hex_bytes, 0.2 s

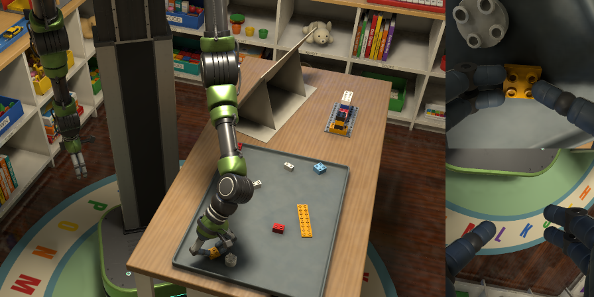R -520 1362 1437, 17 92 -35, 40 -39 -83, 45, tips 0 -32 145, 12 30 147, -12 30 147. L -12 1197 935, 2 100 1, -87 2 -48, 21, tips 0 19 128, 12 -19 130, -12 -19 130. Base. Camera 1989, 1 65 76, 100 -1 0

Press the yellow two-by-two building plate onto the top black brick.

800800800800800800A3E800800800800800800800800800800800800800800800F318007F07FA80080F80080080F800800800800
